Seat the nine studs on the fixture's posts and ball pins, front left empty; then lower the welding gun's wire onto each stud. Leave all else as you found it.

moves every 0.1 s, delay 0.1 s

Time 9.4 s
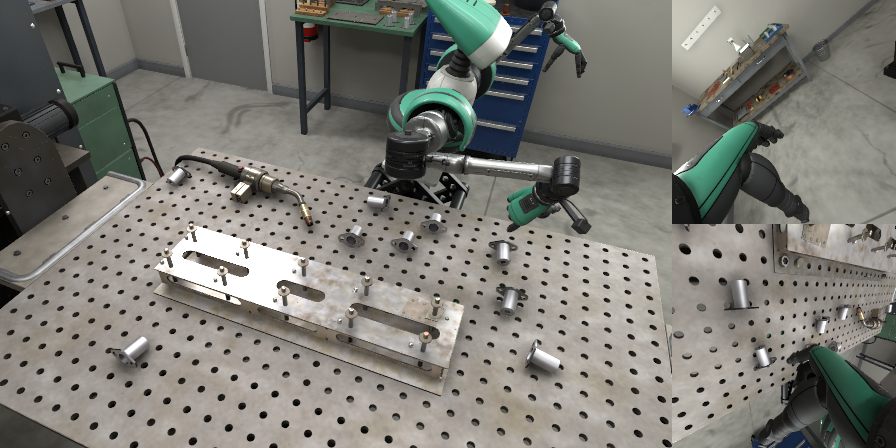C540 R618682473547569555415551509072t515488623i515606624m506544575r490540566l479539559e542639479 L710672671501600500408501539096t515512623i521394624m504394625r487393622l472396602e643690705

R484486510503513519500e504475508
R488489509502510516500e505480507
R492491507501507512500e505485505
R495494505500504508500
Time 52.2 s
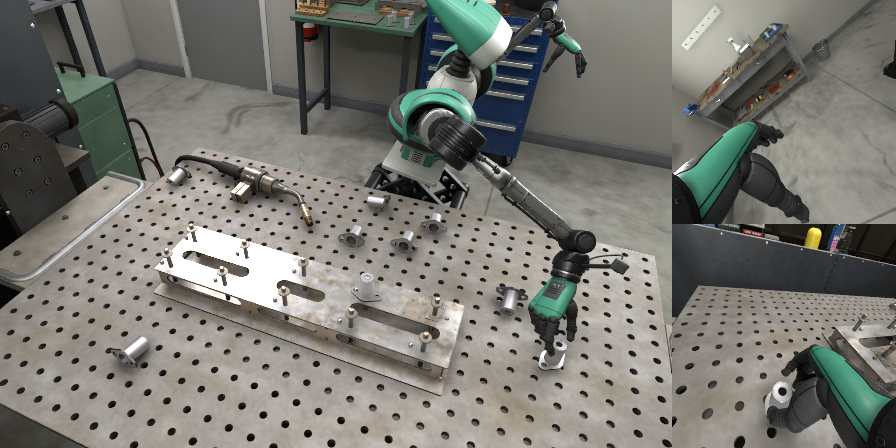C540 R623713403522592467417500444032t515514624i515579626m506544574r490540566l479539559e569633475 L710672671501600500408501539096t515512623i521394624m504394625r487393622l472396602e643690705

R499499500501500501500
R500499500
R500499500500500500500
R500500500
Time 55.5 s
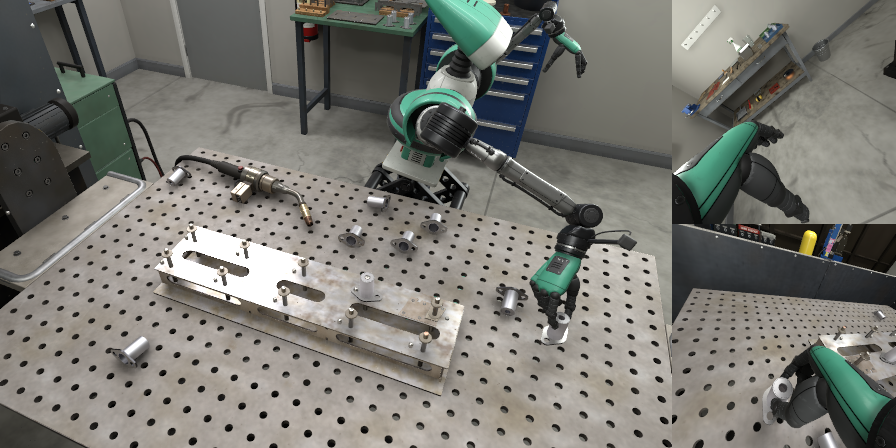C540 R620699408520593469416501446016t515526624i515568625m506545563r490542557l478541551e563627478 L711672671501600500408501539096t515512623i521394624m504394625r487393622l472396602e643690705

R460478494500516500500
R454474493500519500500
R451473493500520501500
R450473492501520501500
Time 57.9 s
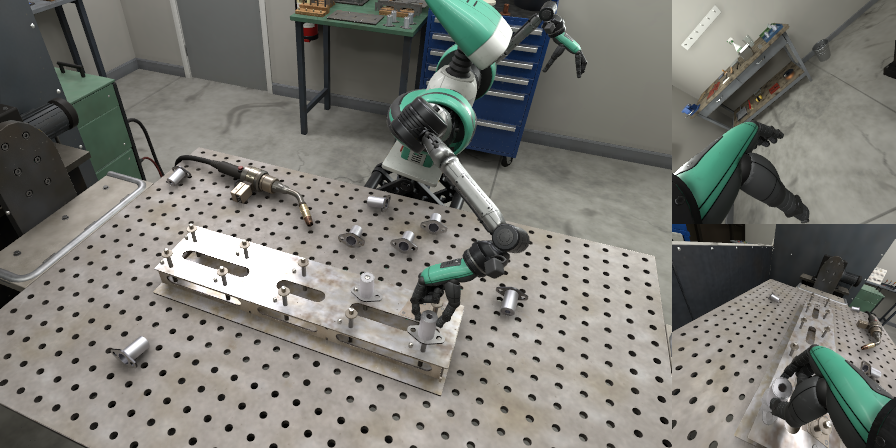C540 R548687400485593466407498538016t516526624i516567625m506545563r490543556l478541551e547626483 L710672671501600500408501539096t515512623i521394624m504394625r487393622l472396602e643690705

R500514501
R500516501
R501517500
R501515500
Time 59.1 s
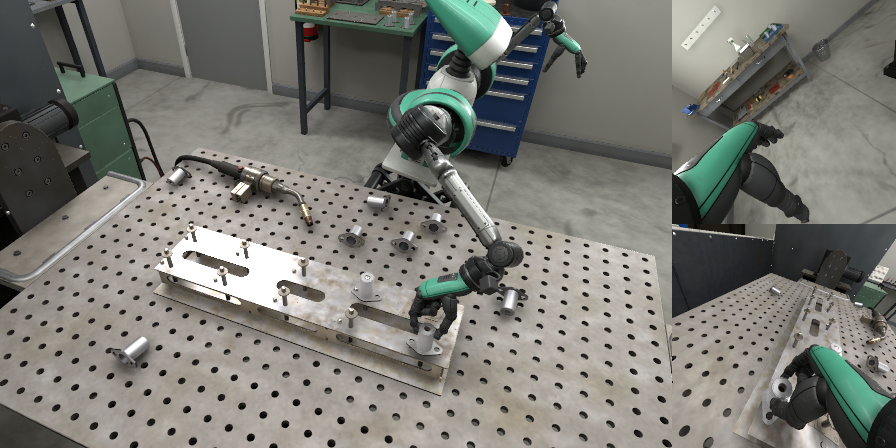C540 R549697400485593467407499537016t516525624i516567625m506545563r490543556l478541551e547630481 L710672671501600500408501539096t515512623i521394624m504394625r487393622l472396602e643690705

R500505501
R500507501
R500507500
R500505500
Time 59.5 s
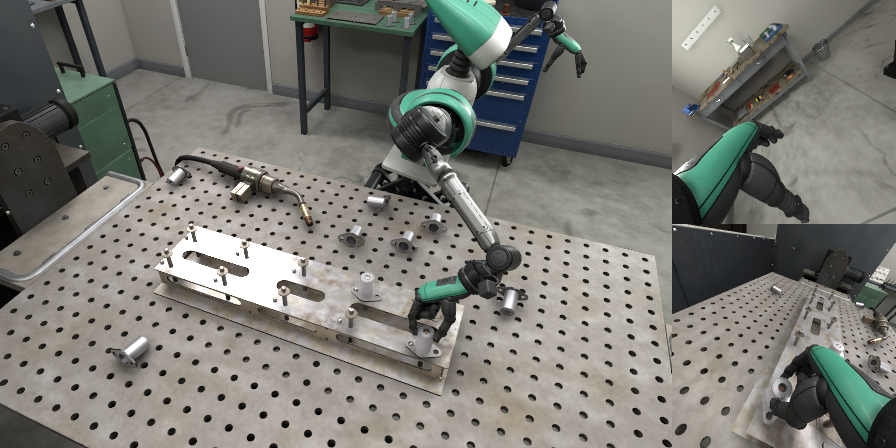C540 R548700400486594468407498537016t516525624i516567625m506545563r490543556l478541551e547630480 L710672671501600500408501539096t515512623i521394624m504394625r487393622l472396602e643690705

R500502500t500517496
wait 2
Rt500508498i501491498
Rt501500500i500499500
R500499500t500499500i500501500
Rt500499500i500502500
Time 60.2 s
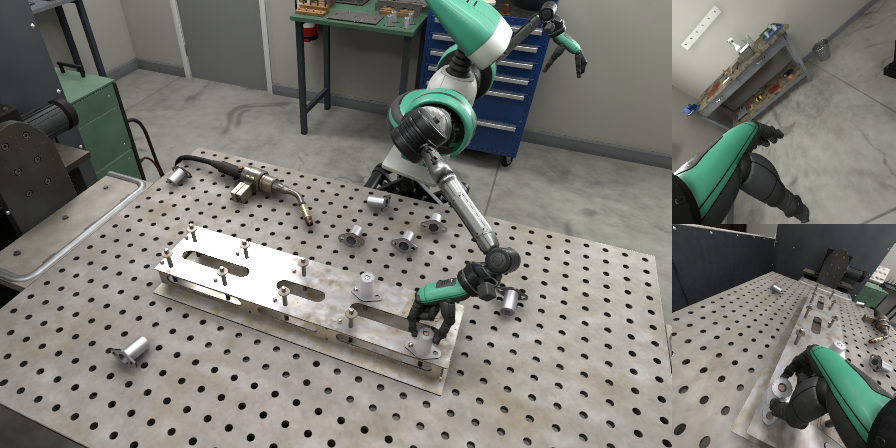C540 R548701400486594468407498537018t516524624i515569626m506545563r490543556l478541551e547631480 L710672671501600500408501539096t515512623i521394624m504394625r487393622l472396602e643690705

R500498500t500498500i500502500
R500497500t500498500i500502500
R500490500t500492500i500508500m500499504r500498503l500500502
R500481500t499492500i500508500m500499506r501497504l500499503
R501473501m500500506r500498506l501498506
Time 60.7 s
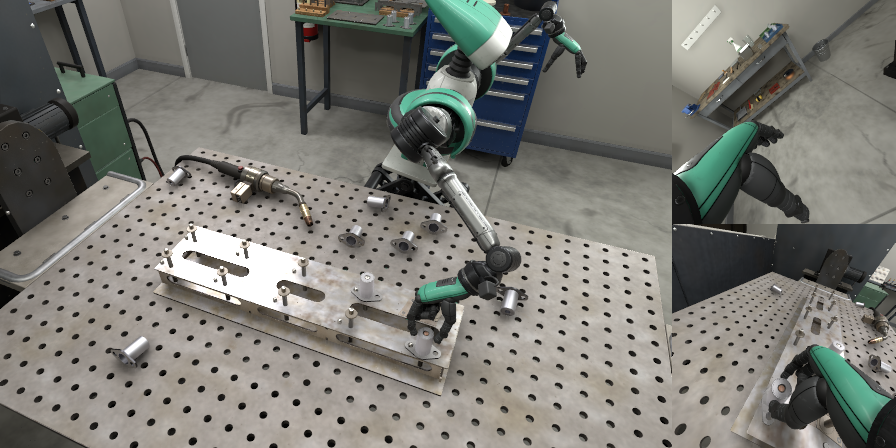C540 R548699400486594468407498537023t516521624i515573626m506545564r490542557l478542551e547630480 L710672671501600500408501539096t515512623i521394624m504394625r487393622l472396602e643690705

R504471502i500503500m500500506
R514478507502500498500m500499505l500500503
R525490513504500496500m500499504r500500502l500500502
R535502518506499495500r500500502e501502498
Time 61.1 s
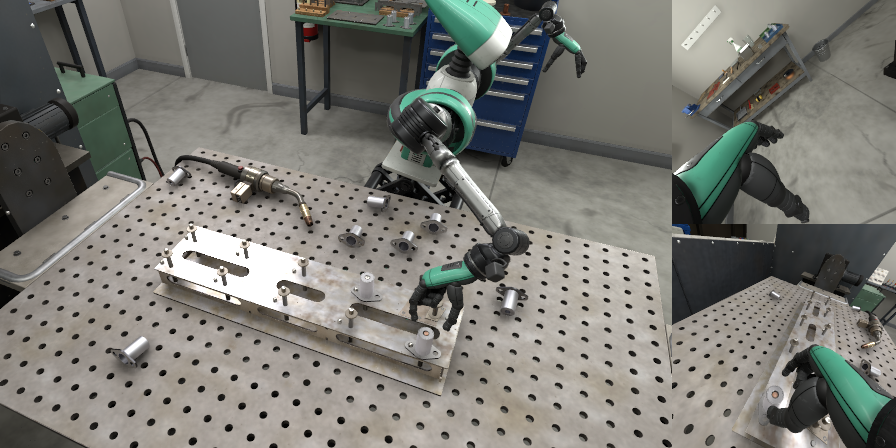C540 R551689402487594468407499537032t515515624i515579626m506544572r490540563l479540557e548626482 L710672671501600500408501539096t515512623i521394624m504394625r487393622l472396602e643690705

R542509522507499494500m500500501r500500502
R546513524507499493500r500500502l500500501
R547514524507499493500e510504495
R546513524507499493500e514500496
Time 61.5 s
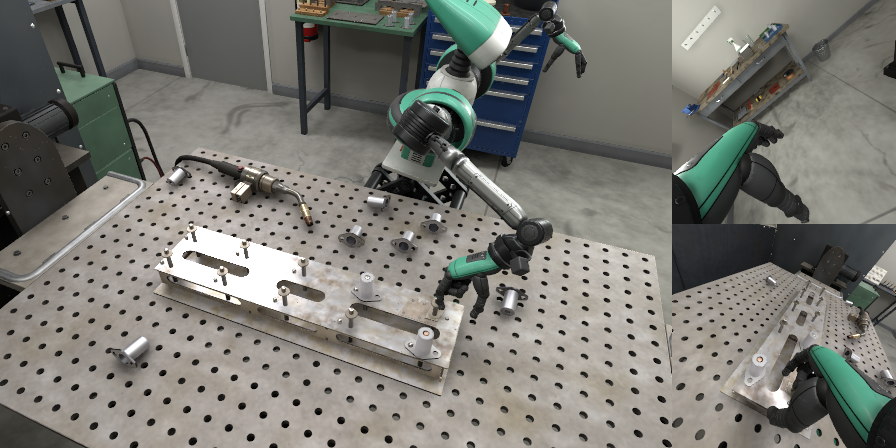C540 R568691410495597476407503536032t515514624i515579626m506543574r490540565l478540558e549627481 L710672671501600500408501539096t515512623i521394624m504394625r487393622l472396602e643690705

R546513524507499493500e514502495
R546513525507499493500e516500496
R545513527507500493500l501499501e518497497
R542512531506502495500
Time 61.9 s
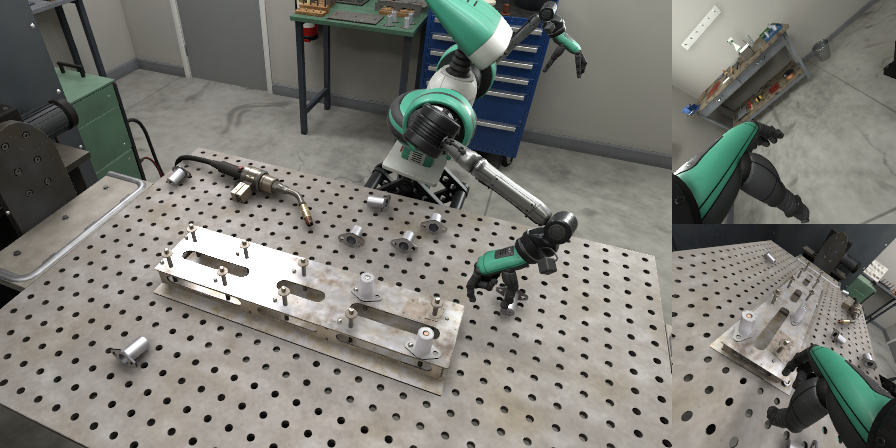C540 R587697420504599486407508535032t515514624i515579626m506543574r490540566l478540559e555628479 L711672671501600500408501539096t515512623i521394624m504394625r487393622l472396602e643690705

R538510535506504497500
R532514534505505498500
R526518529504504499500
R517522518503503499500
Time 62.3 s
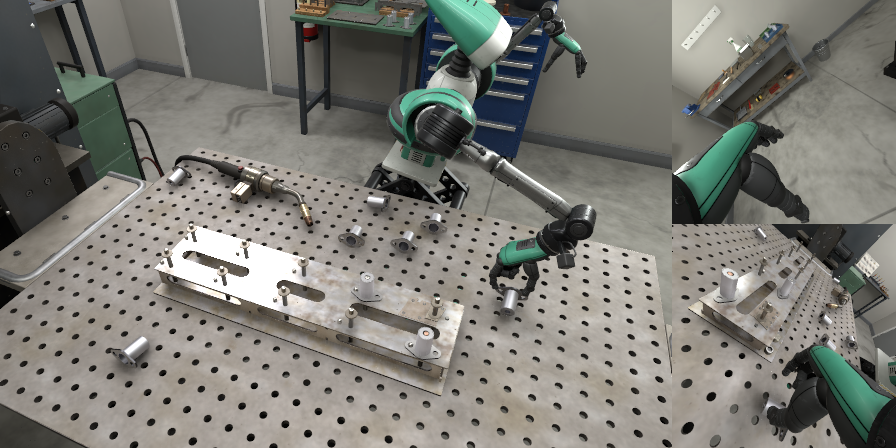C540 R603702434507599493409509540032t515514624i515579626m506543574r490540566l479539560e561628478 L710672671501600500408501539096t515512623i521394624m504394625r487393622l472396602e643690705

R508522508
R503515502
hold
hold
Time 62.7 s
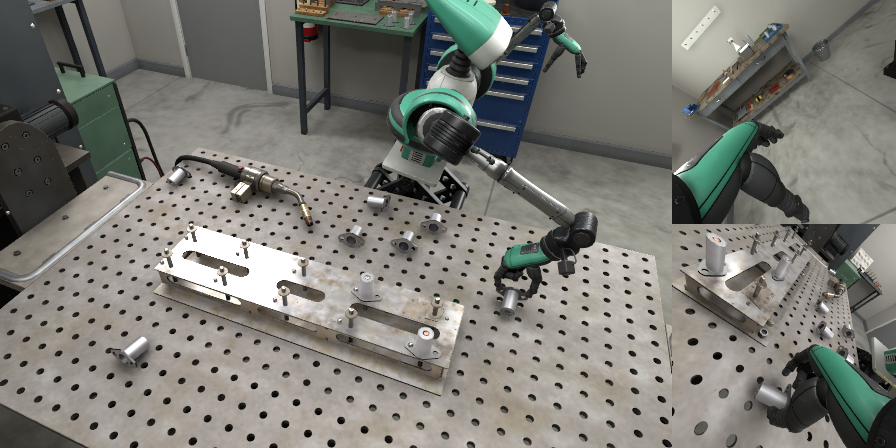C540 R608710439507600495410509542032t515514624i515579626m506543574r490540566l479539560e565630476 L711672671501600500408501539096t515512623i521394624m504394625r487393622l472396602e643690705

hold
R500506500
R500512500
R500518500499500499500
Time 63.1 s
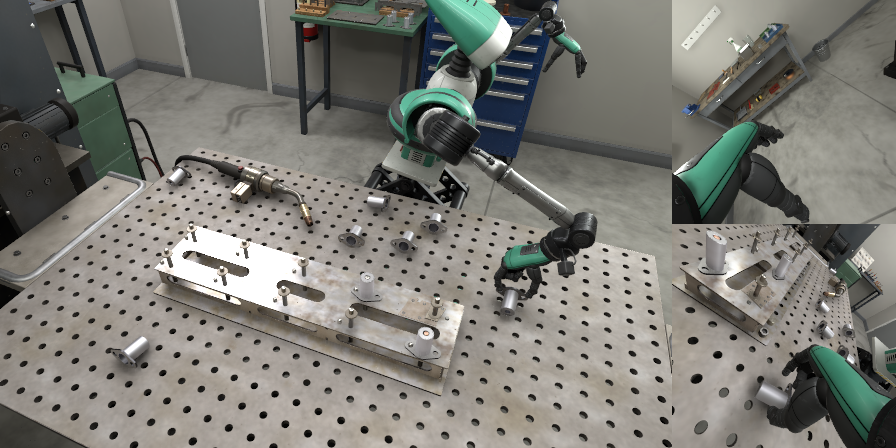C540 R608711439508600495410509542032t515514624i515579626m506543574r490540566l479539560e565631476 L710672671501600500408501539096t515512623i521394624m504394625r487393622l472396602e643690705

R500520500t500503500i500497500
R499519500t500505500i500495500
R500516500i500495500
R500512500t500504500i500495500
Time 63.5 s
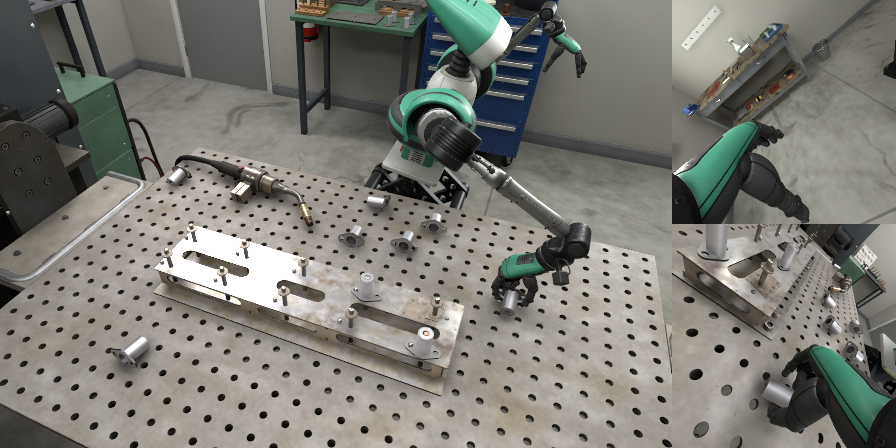C540 R608718439509599494410510542029t515516624i515577626m506543574r490540566l479539560e566633475 L710672671501600500408501539096t515512623i521394624m504394625r487393622l472396602e643690705

R500508500t500504500i500494500
R500504500t500504500i500494500
Rt500504500i500494500
Rt500504500i500499500
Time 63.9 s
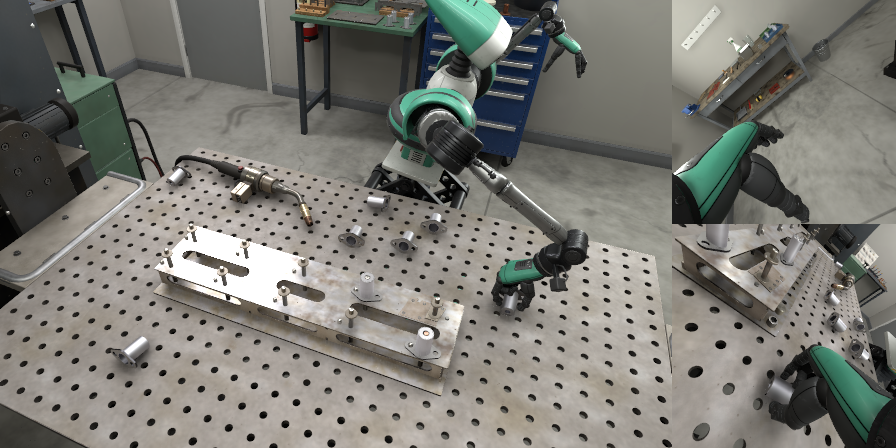C540 R608722439509599494410510542020t515522624i515570626m506543574r490540566l479539560e567635474 L710672671501600500408501539096t515512623i521394624m504394625r487393622l472396602e643690705

Rt500504500
Rt500505499i501492498l500500499
R500499499t501515496i502481495m500500497r500500497l500500498
Rt502525492i504472490l501500497
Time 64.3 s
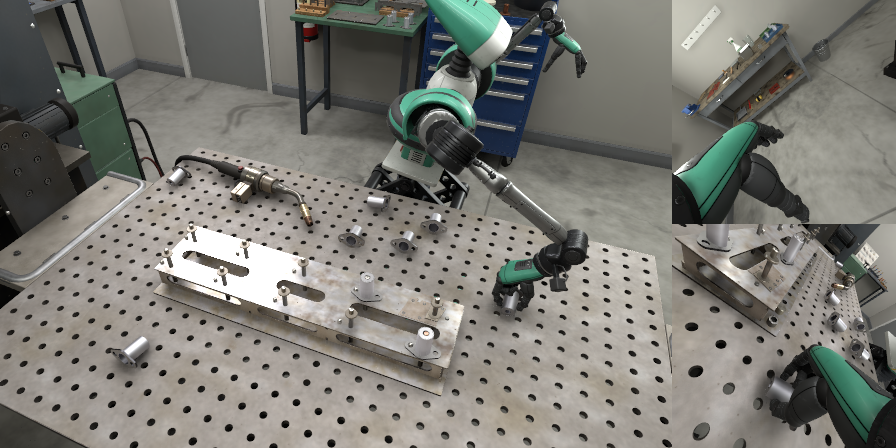C540 R608722439509599494410510542017t516524624i516569626m506543574r490540566l479539560e567635474 L710672671501600500408501539096t515512623i521394624m504394625r487393622l472396602e643690705

R500498500t502528491i504473490m500500497r500500497
R500497500499500499500t502528490i504473489m500500497r500500497l501501497
R499494496496498500500m500500497
R498491493491495500500t504528490m500500497r500500497l500500498
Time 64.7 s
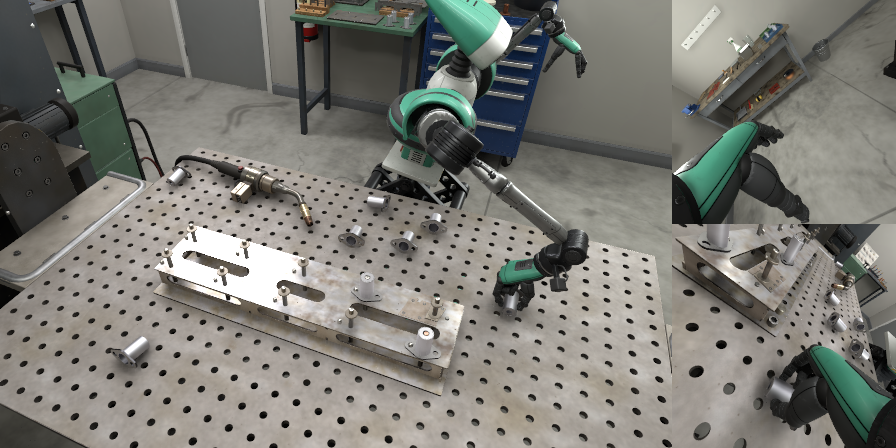C540 R608722439509599494410511542015t515525624i517566625m506543570r490540562l479539556e566635474 L711672671501600500408501539096t515512623i521394624m504394625r487393622l472396602e643690705

R496489489487493501500m500500497r500501497l500500498
R496488487485492501500
R495488486484492501500m500500497r500501497l500501498
R495490486484492501500
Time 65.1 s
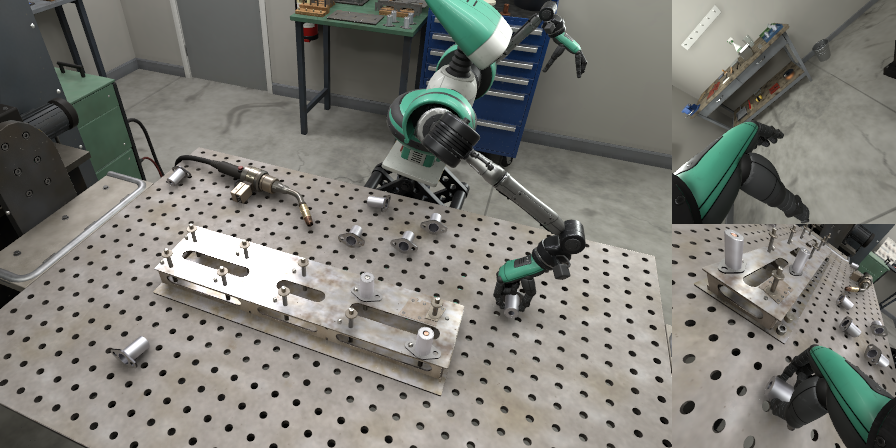C540 R607718434509597479407516532015t515525624i516566625m507543566r490541559l479540554e564630476 L710672671501600500408501539096t515512623i521394624m504394625r487393622l472396602e643690705

R494491486484492501500
R494492485483491501500m500501498r500501499l500501499
R494494485483491501500
R494495486483492501500
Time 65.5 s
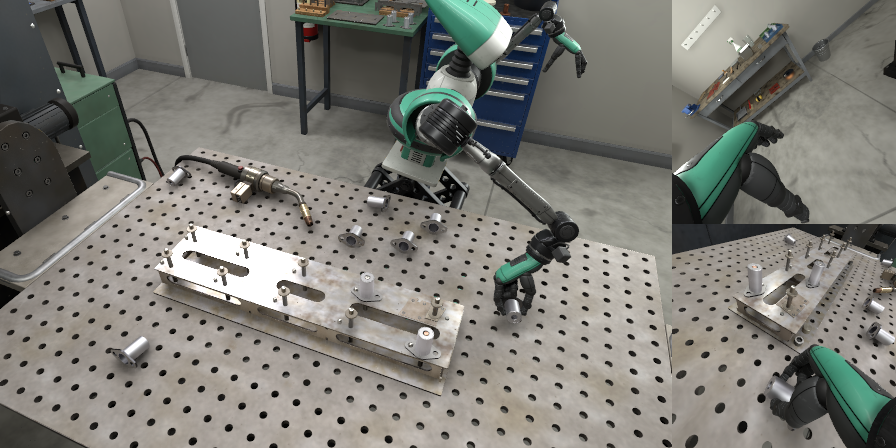C540 R604715427512590458403520516015t515525624i516566625m507544564r490541557l478541552e562624479 L710672671501600500408501539096t515512623i521394624m504394625r487393622l472396602e643690705

R494497487483492501500r500501499l500501499
R495497487483491501500
R495497487483491501500
R494498487483492501500
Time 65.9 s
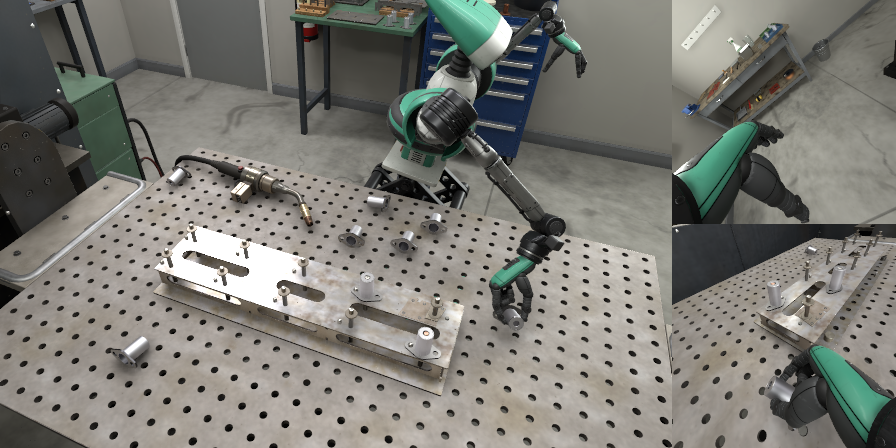C540 R602713420517578439402521499015t515525624i516566625m507544563r490542556l478542551e563620482 L710672671501600500408501539096t515512623i521394624m504394625r487393622l472396602e643690705

R494499487483492501500
R494500486484491501500
R494502485484491501500
R493504485483492501500e509507495
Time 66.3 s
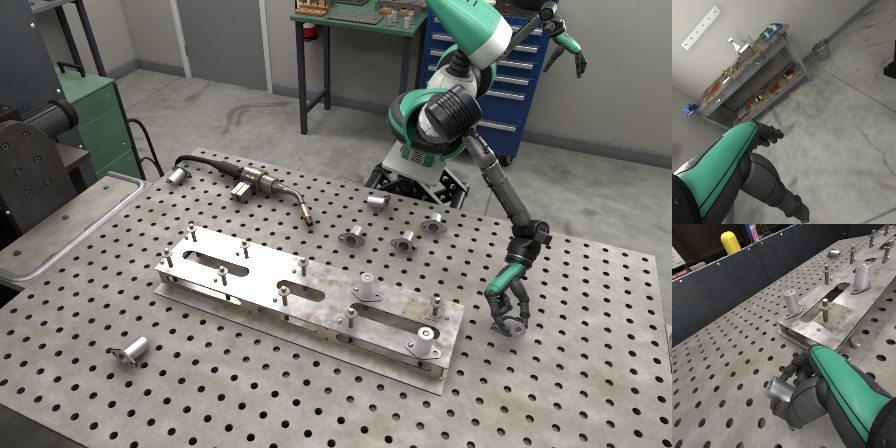C540 R600712414524562425403517482015t515525624i516566625m507544563r490543556l478542551e565619482 L710672671501600500408501539096t515512623i521394624m504394625r487393622l472396602e643690705

R493505486484492500500
R494505487485492501500
R495505489487494500500
R495507491490495500500
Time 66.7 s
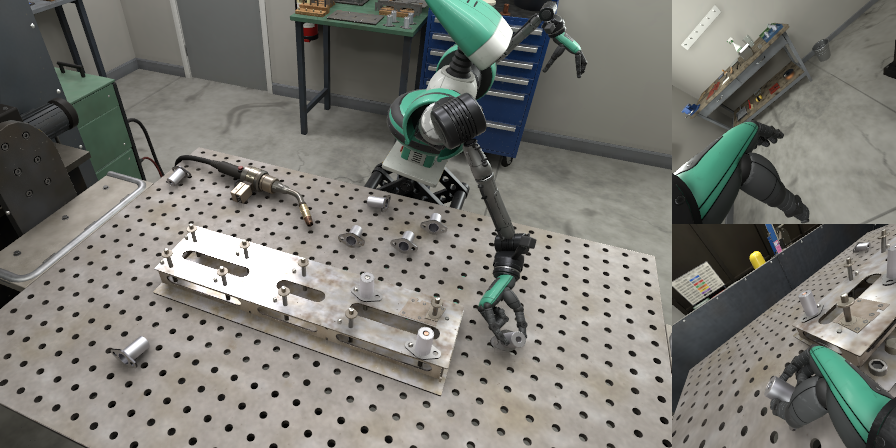C540 R598713407533544417406510468015t515525624i516566625m507544563r490543556l478542551e568623480 L711672671501600500408501539096t515512623i521394624m504394625r487393622l472396602e643690705

R496507493492496500500
R498506495494498501500t503521494i502479493
R499504498497499500500t501507498i501493498
Rt500499500i501500500
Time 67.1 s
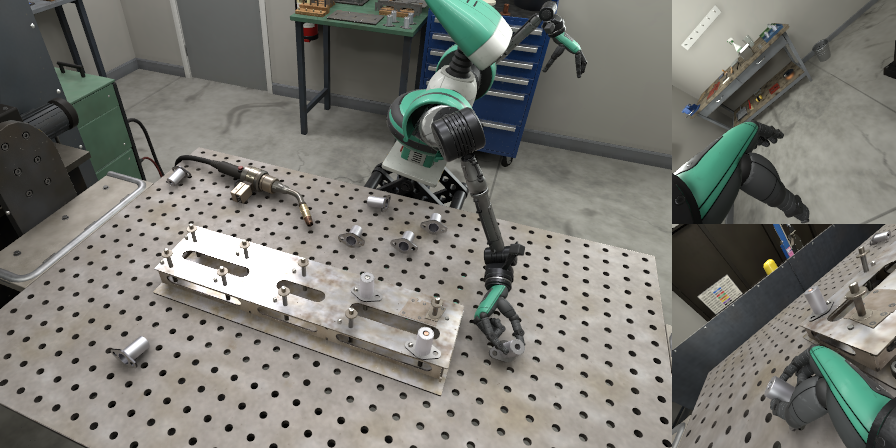C540 R597716404538534414408505462015t515525624i515566625m507544563r490543556l478542551e568629476 L710672671501600500408501539096t515512623i521394624m504394625r487393622l472396602e643690705

R500500500500500500500t500499500i501501500
Rt500499500i500501500
Rt500498500i500502500
Rt500495500i500505500m500500502r500499502l500499501
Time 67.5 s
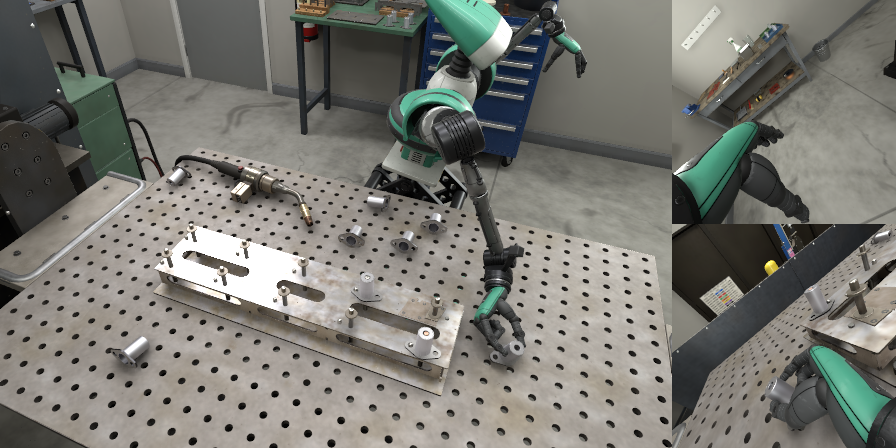C540 R597716404538534414408505461019t515523624i516569625m507544563r490543556l478542551e568630476 L710672671501600500408501539096t515512623i521394624m504394625r487393622l472396602e643690705

Rt501490500i500511500m500499506r500497503
Rt500493500i499509500r500498506l501498505
Rt500496500m500500506l501499503
R500499501501500500500m500500506r500500503l501499506
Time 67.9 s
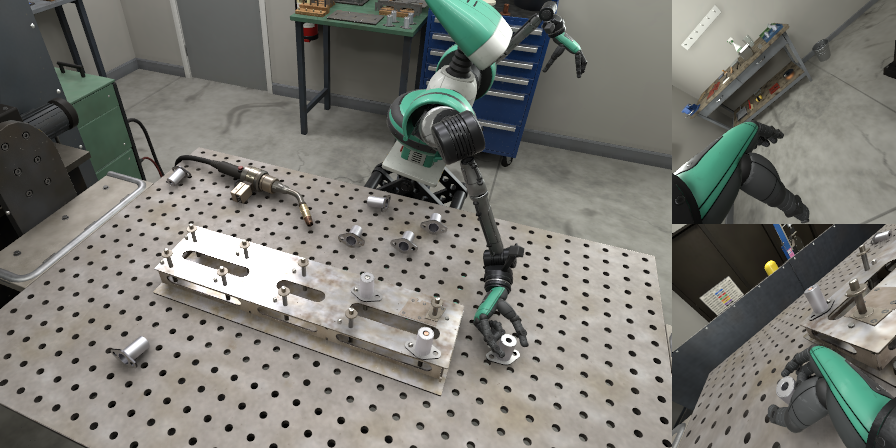C540 R597717404538534414408505461031t515515624i515578626m507543568r490540559l478541553e568630476 L710672671501600500408501539096t515512623i521394624m504394625r487393622l472396602e643690705

R500498501504502501500m500500506r500500502
R500497500508504502500r500500502l500499504
R501496500511506503500m499500503r500500502
R501495500514507503500r500500502
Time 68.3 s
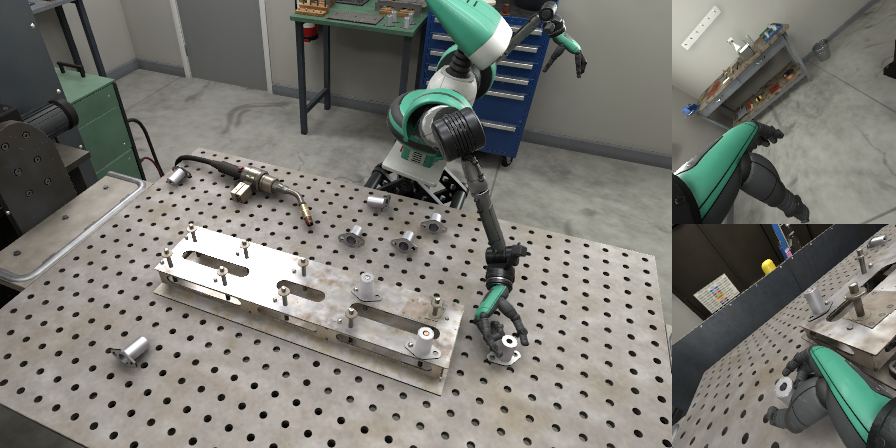C540 R597716404535539415407506464032t515514624i515579626m507543574r490540563l479539559e568628477 L710672671501600500408501539096t515512623i521394624m504394625r487393622l472396602e643690705

R501495500515508504500r500500502
R501494499516508504500
R501495499516508504500e504491505
R501495499516508504500m500500499
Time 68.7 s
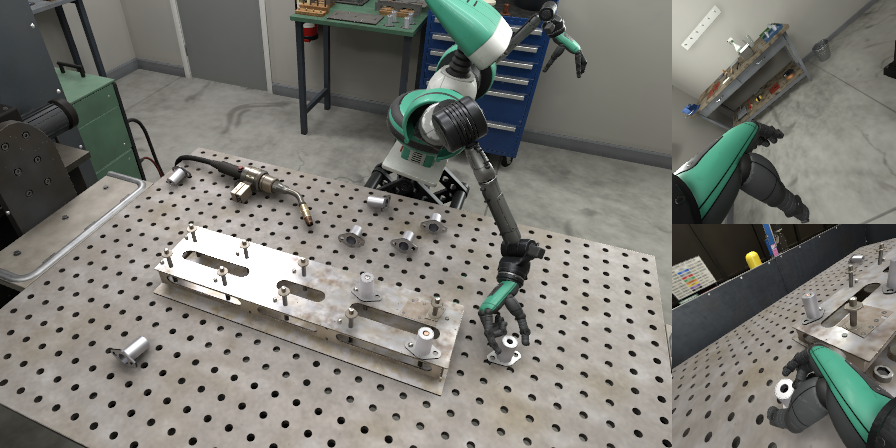C540 R597715404524557422403507476032t515514624i515579626m506543576r490540566l478539559e568623479 L710672671501600500408501539096t515512623i521394624m504394625r487393622l472396602e643690705

R501495500516508504500
R501496500516508504500
R500495499516508504500
R500496499516508504500
